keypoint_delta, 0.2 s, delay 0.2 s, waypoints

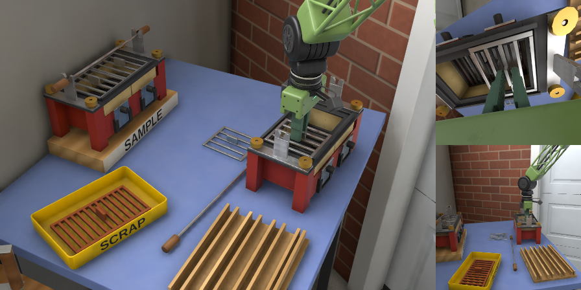R 182 681 925, 0 100 0, -57 0 -82, 15. Base. Camera 797, 1 60 80, 100 -1 0

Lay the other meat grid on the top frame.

R499489501498499496503499503 B500500500
